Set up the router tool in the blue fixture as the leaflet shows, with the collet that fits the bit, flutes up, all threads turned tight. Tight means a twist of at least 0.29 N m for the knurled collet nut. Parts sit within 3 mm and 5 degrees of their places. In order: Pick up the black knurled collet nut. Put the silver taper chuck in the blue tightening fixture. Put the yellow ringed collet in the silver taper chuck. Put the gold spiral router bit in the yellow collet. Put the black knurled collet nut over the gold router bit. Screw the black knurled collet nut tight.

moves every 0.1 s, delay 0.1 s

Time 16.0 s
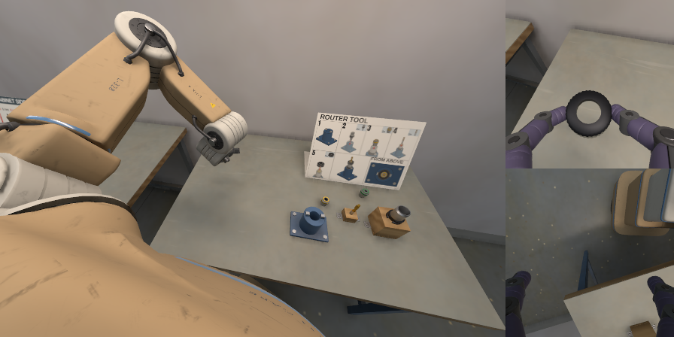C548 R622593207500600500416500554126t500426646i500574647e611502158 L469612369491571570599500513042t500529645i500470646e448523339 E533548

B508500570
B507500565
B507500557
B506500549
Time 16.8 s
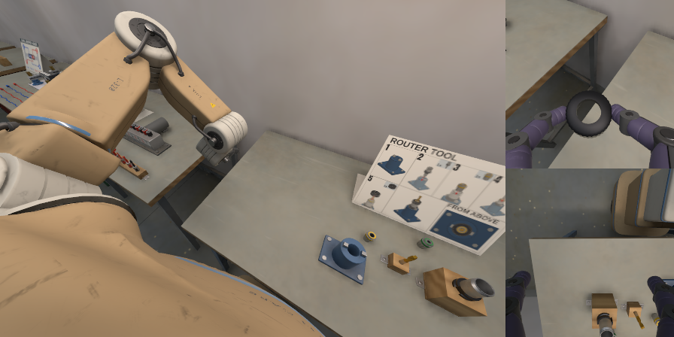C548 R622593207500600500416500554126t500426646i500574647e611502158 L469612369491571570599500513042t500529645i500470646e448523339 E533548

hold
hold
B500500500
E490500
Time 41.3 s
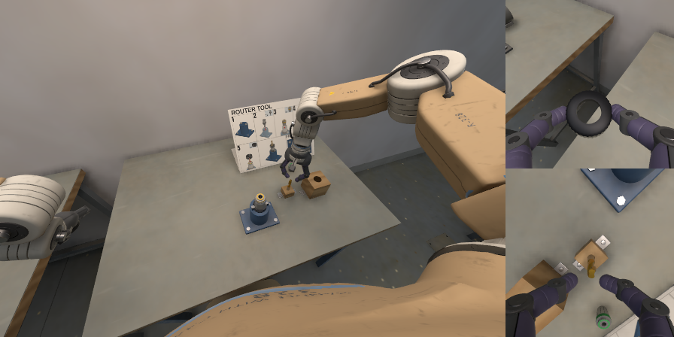C548 R538632355500600500412500547016t500482645i500514644e574533324 L373611295440571538553500585042t500529645i500470646e383523260 E483548

Rt500498501i500506502
hold
hold
R499499499t500498501
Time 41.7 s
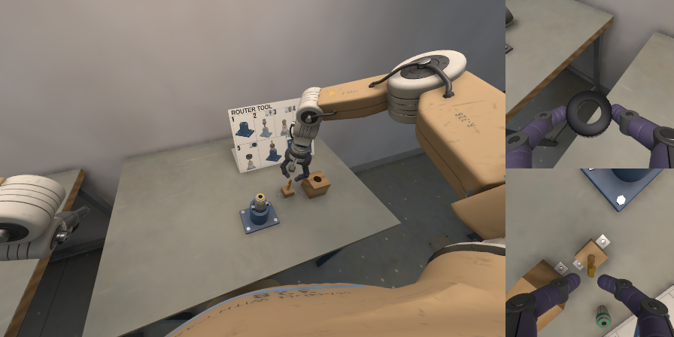C548 R538631355500600500412500547022t500480645i500519646e574533324 L373611295440571538553500585042t500529645i500470646e383523260 E483548

hold
R499499498
hold
hold
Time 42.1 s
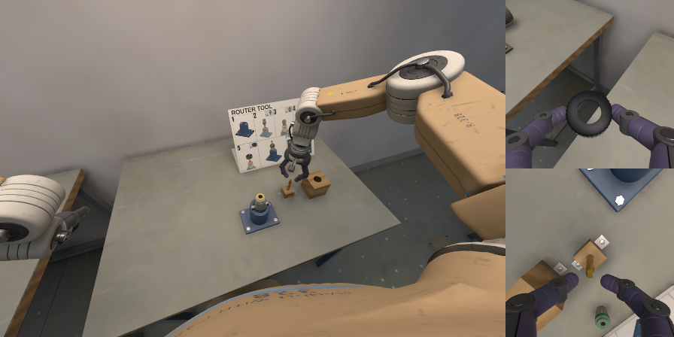C548 R537632355500600500412500547024t500479646i500520646e573533324 L373611295440571538553500585042t500529645i500470646e383523260 E483548

hold
R501508499
R501518498
R500521498
R500520499
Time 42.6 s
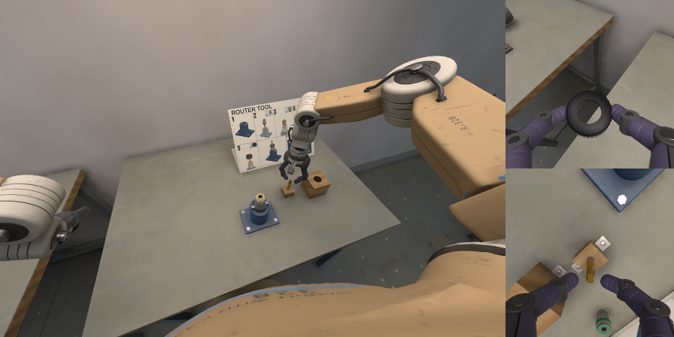C548 R537637355500600500412500547024t500479646i500520646e572537325 L373611295440571538553500585042t500529645i500470646e383523260 E483548

R500517498
R500511498501500500500
R501506499
hold
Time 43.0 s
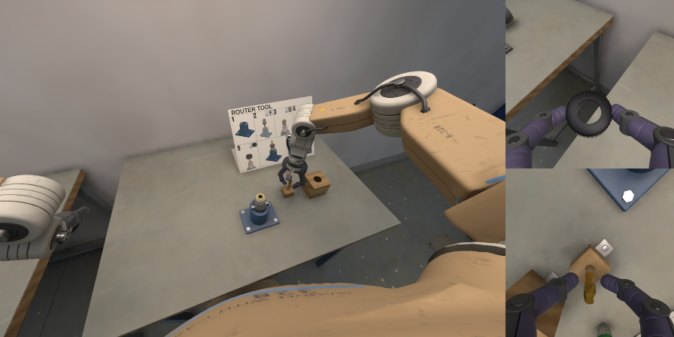C548 R537644355500600500412500547024t500479646i500520646e570541325 L373611295440571538553500585042t500529645i500470646e383523260 E483548

hold
Rt500505500i500496500
hold
Rt500505500i500496500
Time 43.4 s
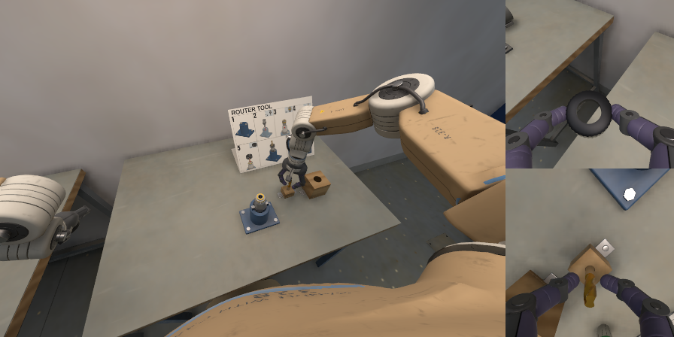C548 R537644355500600500412500547018t500483646i500518646e570541325 L373611295440571538553500585042t500529645i500470646e383523260 E483548

Rt500505500i500495500
Rt500505500
Rt500505500i500495500
Rt500501500i500498500
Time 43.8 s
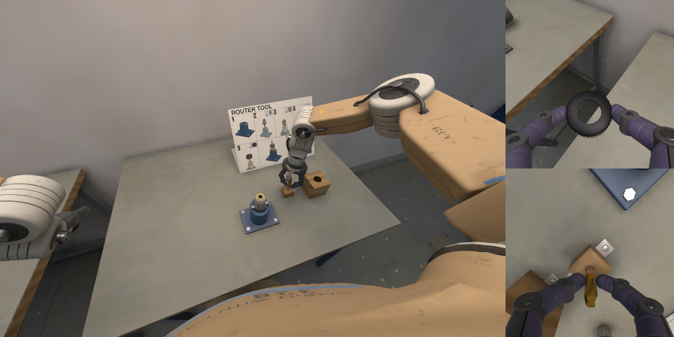C548 R537644355500600500412500547010t500488646i500514647e570541325 L373611295440571538553500585042t500529645i500470646e383523260 E483548

Rt500506497i500490496
Rt500513493i500479490
Rt500519490i500472485
hold
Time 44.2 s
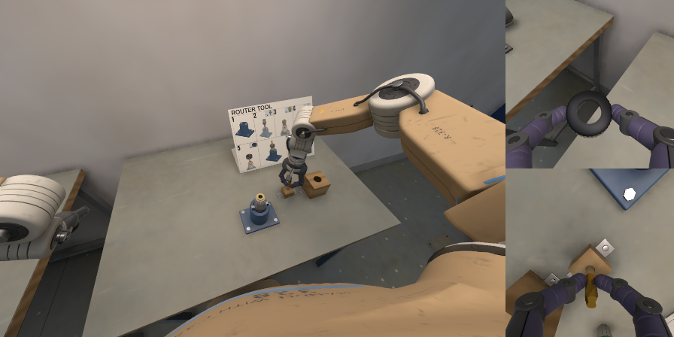C548 R537644355500600500412500547006t500490645i500512646e570541325 L373611295440571538553500585042t500529645i500470646e383523260 E483548

hold
R501481498
R500463498
R497451495
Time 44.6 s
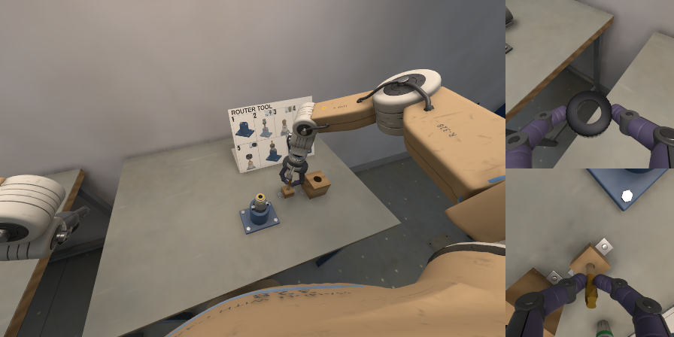C548 R537637355500600501412500547006t500490645i500512646e573537325 L373611295440571538553500585042t500529645i500470646e383523260 E483548

R492448490
R482451483
R474458475
R468466469e482479498
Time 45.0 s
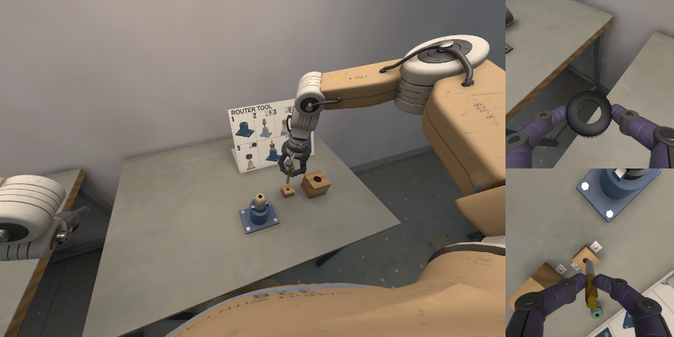C548 R530617349500600501412499547006t500490645i500512646e573525323 L373611295440571538553500585042t500529645i500470646e383523260 E483548

R464471466e477481498
R463472465e473480496
R464473465e470477493
R466475466e470476491
